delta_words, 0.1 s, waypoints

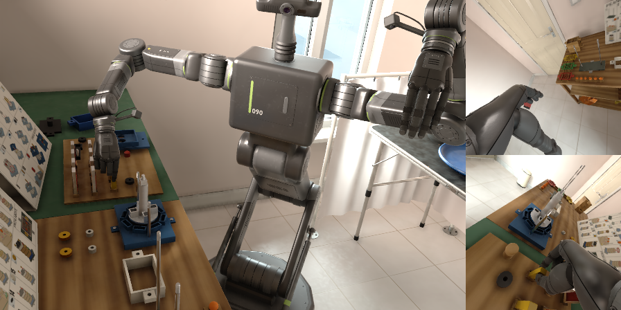R -310 753 1209, 0 100 -1, 31 -1 -95, 0, tips 15 35 124, 16 57 125, 6 44 69, -10 40 61, -21 40 55. L 388 338 841, 0 100 0, 40 0 91, 96, tips 15 12 123, 21 -106 124, 4 -106 125, -13 -107 122, -28 -104 102. Base. Camera 816, 4 47 88, 100 -8 0

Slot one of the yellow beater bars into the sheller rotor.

R right 0 tipaway 0t501513495i502487495m500500497r500500496l500500498 L right 0 tipaway 0 B500500501
